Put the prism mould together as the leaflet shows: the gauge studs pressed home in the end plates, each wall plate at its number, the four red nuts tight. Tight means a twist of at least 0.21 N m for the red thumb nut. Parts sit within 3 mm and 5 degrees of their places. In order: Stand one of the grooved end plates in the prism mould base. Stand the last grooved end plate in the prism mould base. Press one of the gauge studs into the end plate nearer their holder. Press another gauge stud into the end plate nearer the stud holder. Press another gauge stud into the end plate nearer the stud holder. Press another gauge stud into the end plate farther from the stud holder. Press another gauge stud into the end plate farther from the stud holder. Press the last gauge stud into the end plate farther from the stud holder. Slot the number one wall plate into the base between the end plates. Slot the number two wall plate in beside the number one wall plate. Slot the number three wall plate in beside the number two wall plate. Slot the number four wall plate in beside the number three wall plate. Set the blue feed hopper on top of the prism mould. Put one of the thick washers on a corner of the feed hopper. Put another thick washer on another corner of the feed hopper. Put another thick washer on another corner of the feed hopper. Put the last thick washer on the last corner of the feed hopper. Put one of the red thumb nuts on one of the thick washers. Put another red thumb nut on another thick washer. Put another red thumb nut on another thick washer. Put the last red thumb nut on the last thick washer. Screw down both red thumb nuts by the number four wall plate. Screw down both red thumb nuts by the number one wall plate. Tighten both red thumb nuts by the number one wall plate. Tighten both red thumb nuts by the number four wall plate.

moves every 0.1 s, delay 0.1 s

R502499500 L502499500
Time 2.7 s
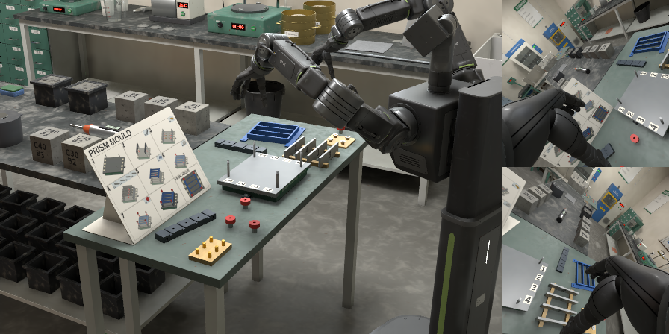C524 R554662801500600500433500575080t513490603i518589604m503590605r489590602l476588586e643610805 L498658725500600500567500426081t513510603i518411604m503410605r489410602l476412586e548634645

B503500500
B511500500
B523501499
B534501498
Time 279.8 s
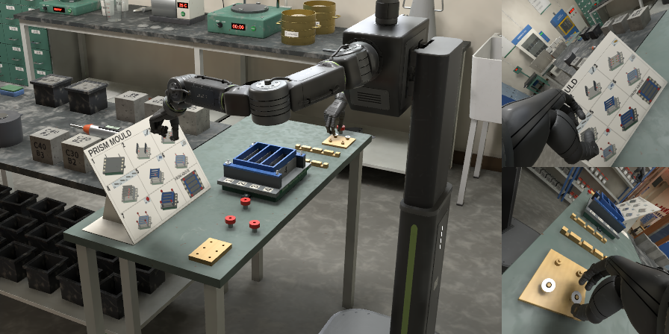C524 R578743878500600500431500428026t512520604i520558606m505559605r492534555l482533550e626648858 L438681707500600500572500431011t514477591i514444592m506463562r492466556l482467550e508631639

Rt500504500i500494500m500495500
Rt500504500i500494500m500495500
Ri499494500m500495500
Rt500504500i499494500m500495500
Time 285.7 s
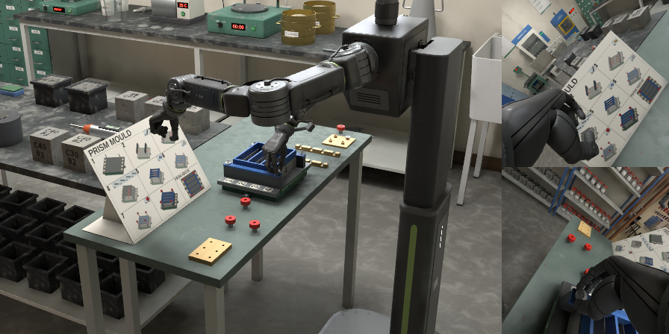C524 R517726752504600496431500428012t511526604i520550606m505552605r491536547l482535543e573672833 L438681707500600500572500431011t514477591i514444592m506463562r492466556l482467550e508631639

hold
hold
R501501500t501506499i500496499
R501503501t500502500i500499500m500499500
Rt500499500i500501500m500501500
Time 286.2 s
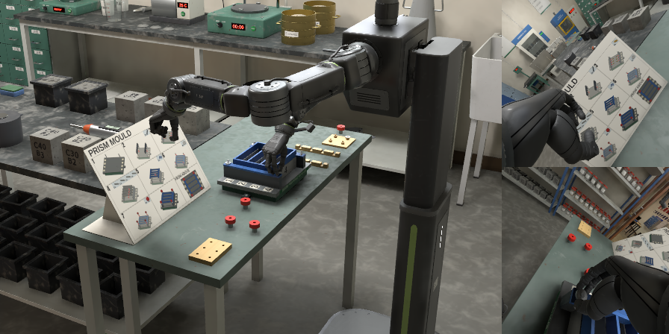C524 R517727752504600496431500428013t511525604i520550606m505553605r491536547l482535543e573672832 L438681707500600500572500431011t514477591i514444592m506463562r492466556l482467550e508631639

Rt500499500i499502500m500502500
R502500500t500499499m500503500
R501499500t500498500i500503500m500503501
R501498500t500495500i500507500m500507501r500499501l500500501
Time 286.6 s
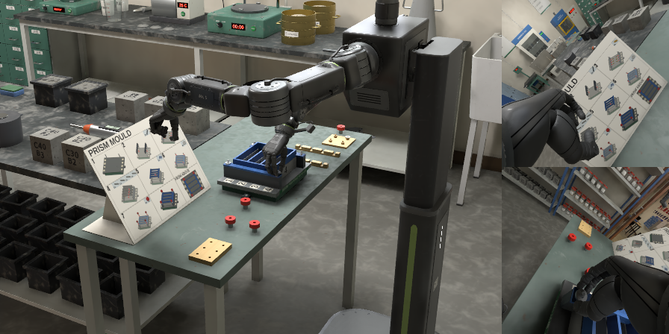C524 R517727753504600496431500428016t511524604i520552606m505554605r491536547l482535543e573672832 L438681707500600500572500431011t514477591i514444592m506463562r492466556l482467550e508631639

R501497500t501495501i500507500m500508501r500499504l500499503
R502493500t501498500i500505499m500507500r500499503l500499502
R502488501t501499500m500501500r500499506l501498503
R502485501t501500500r500499504l501498503
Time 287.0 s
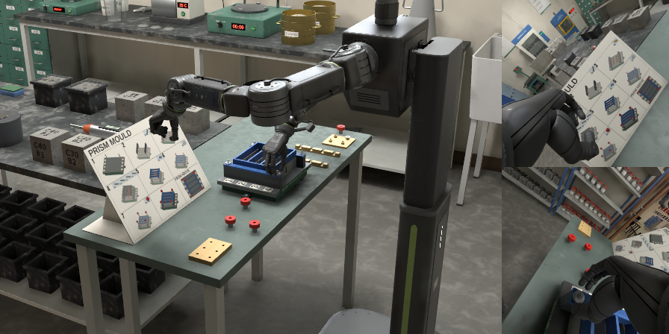C524 R517725752504600496431500428028t512520604i520559605m505562605r492534551l482533546e573671833 L438682707500600500572500431011t514477591i514444592m506463562r492466556l482467550e508631639

R501485501m500498500r500499504
R501489500r500500502
Rl500500501
Rl500501501
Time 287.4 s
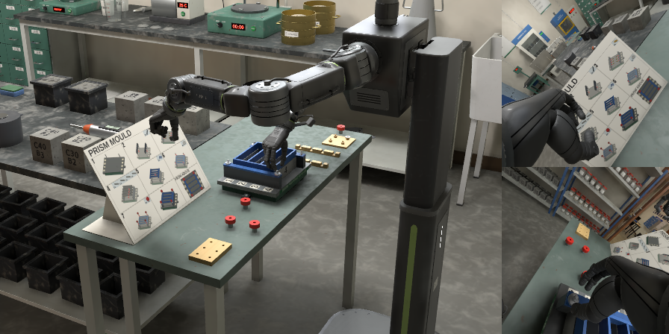C524 R517721753504600496431500428027t512519604i520559605m505560605r492534555l482532549e572670834 L438681707500600500572500431011t514477591i514444592m506463562r492466556l482467550e508631639

hold
hold
R505496507t500499500i500501500m500501500l500500501
R510492515
R518487528500499500500
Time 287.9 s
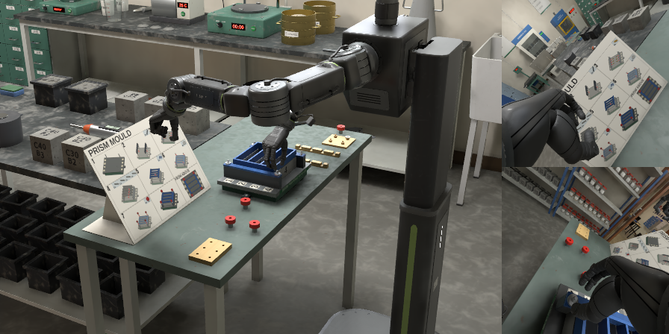C524 R518721753504600496431500428028t512519604i520560605m505560605r492534555l482532550e574669835 L438682707500600500572500431011t514477591i514444592m506463562r492466556l482467550e508631639

R525484539500497500500
R531485549500496500500
R535488555500496501500e545470540
R537493559501497500500
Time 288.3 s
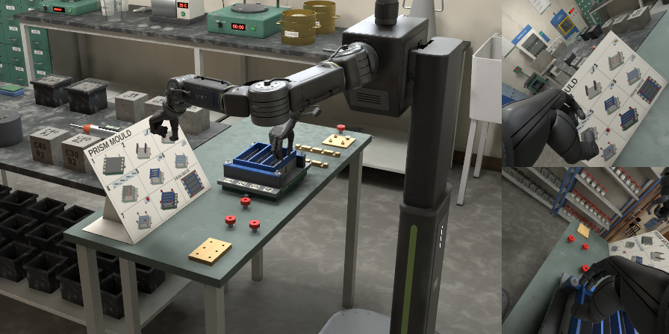C524 R525716766503600496433499426029t512519604i520560605m505561605r492534555l482532550e585662847 L438681707500600501572500431011t514477591i514444592m506463562r492466556l482467550e508631639

R538496560501497500500
R539498561501496500500
R539499561500496500500
R539500562500496500500
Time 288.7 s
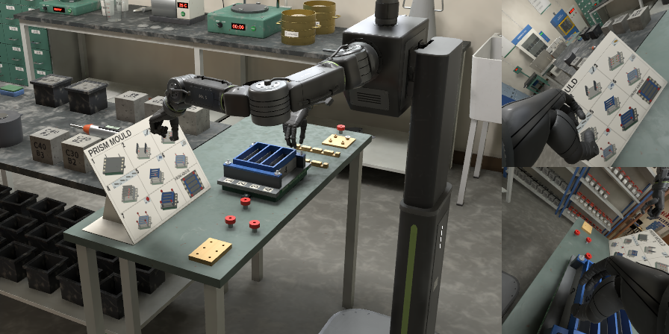C524 R537715786502600497436499423029t512519604i520560605m505561605r492534555l482532550e605652857 L438681707500600501572500431011t514477591i514444592m506463562r492466556l482467550e508631639

R539500562500496500500
R539500562501496500500
R538500562501497500500
R539500562501497500500
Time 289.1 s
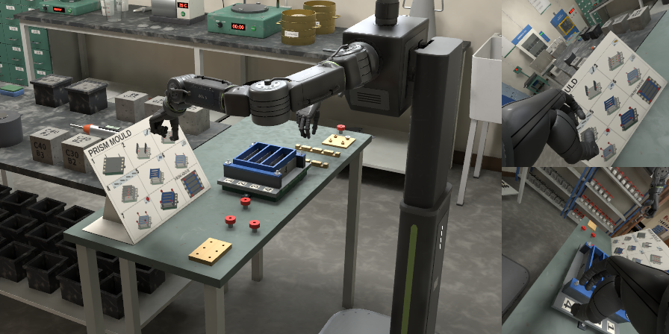C524 R550715807502600498439499421029t512519604i520560605m505561605r492534555l482532550e624642860 L438681707500600501572500431011t514477591i514444592m506463562r492466556l482467550e508631639

R538500562501497500500
R538502561500496500500
R538505560500496500500
R537511559500496500500
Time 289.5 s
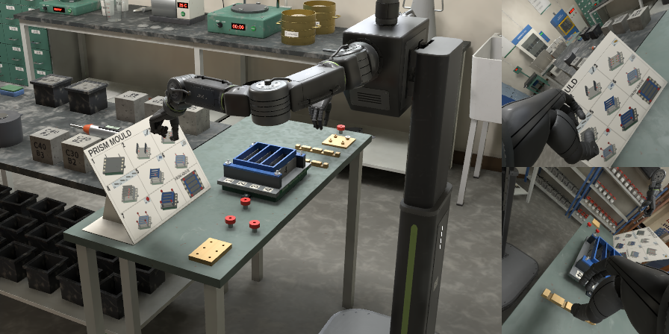C524 R562715827501600498442499418029t512519604i520560605m505561605r492534555l482532550e638635858 L438681707500600500572500431011t514477591i514444592m506463562r492466556l482467550e508631639

R536518557501496500500
R535526555501496500500
R534531554501497500500
R533534553501497501500
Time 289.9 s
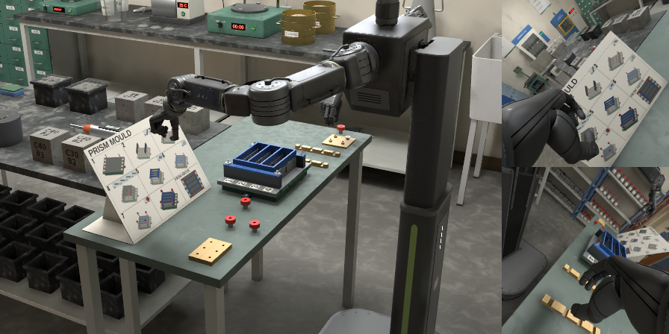C524 R574721846501600498446499416029t512519604i520560605m505561605r492534555l482532550e641634856 L438681707500600500572500431011t514477591i514444592m506463562r492466556l482467550e508631639

R533535553501497501500
R532535551502496500500
R530532546502496500500e481517504
R524526537
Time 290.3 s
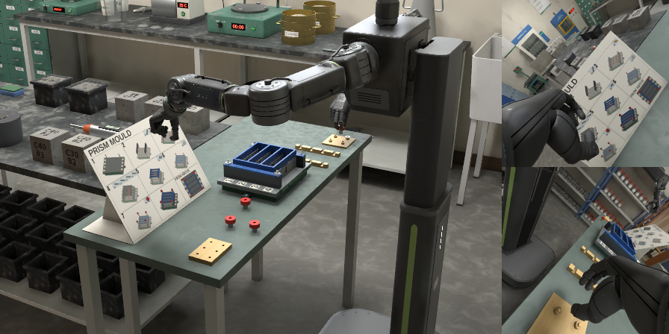C524 R584733863500600498449499414029t512519604i520560605m505561605r492534555l482532550e637639857 L438681707500600500572500431011t514477591i514444592m506463562r492466556l482467550e508631639

R518518527
R511510516
hold
R502501502501499500500
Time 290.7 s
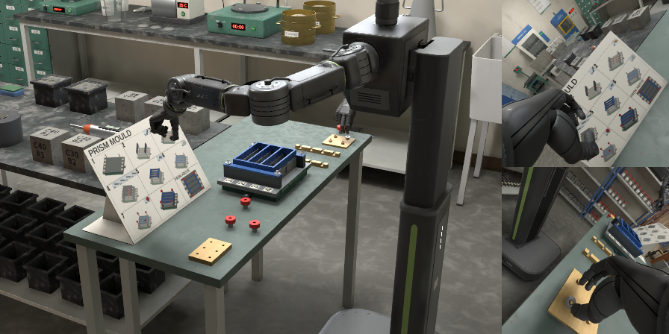C524 R590739872500600499451499413029t512519604i520560605m505561605r492534555l482532550e634642858 L438681708500600500572500431011t514477591i514444592m506463562r492466556l482467550e508631639

hold
R500500499
hold
hold
hold
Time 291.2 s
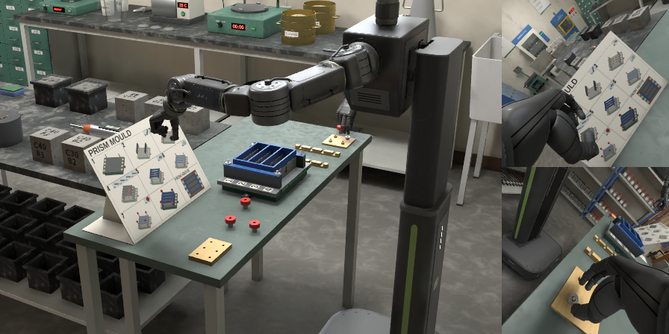C524 R590739872500600500451500413029t512519604i520560605m505561605r492534555l482532550e634642858 L438681707500600500572500431011t514477591i514444592m506463562r492466556l482467550e508631639

R500500498
hold
hold
hold
hold
